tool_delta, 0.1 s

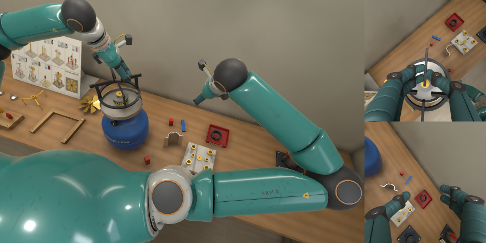R 140 421 464, 3 79 62, 74 -44 51, 60, tips 0 -39 145, 12 38 146, -12 38 146. L -145 427 513, 31 92 24, 49 6 -87, 0, tips 0 8 145, 12 -7 146, -12 -7 146. Camera 1502, 9 79 61, 99 -11 0

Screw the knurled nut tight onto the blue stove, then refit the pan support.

R500500500500500500501t500500500i500500500m500500500 L488501524500499500500t500467477i500528483m500531479
